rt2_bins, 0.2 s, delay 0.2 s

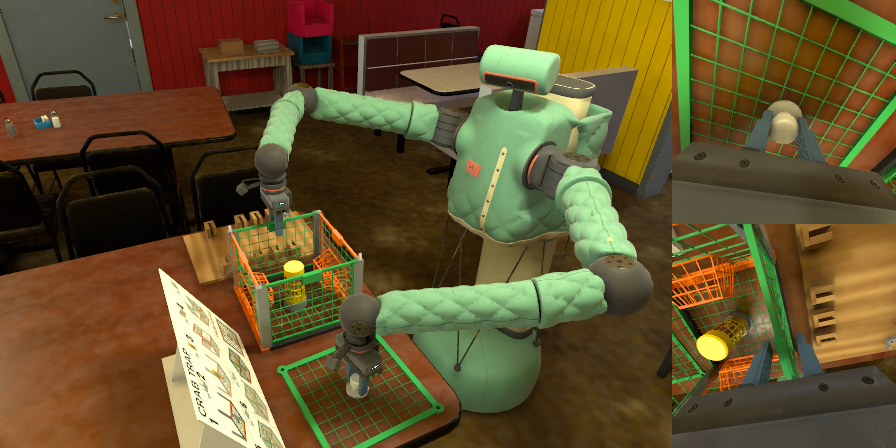R 842 -134 180, 0 0 -100, -15 -99 0, 34. L 887 327 21, 0 0 -100, 2 -100 0, 33. Camera 1337 916 903, -47 -71 -53, -84 55 0

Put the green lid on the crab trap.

0 124 122 146 128 128 128 177 128 128 163 128 128 128 201
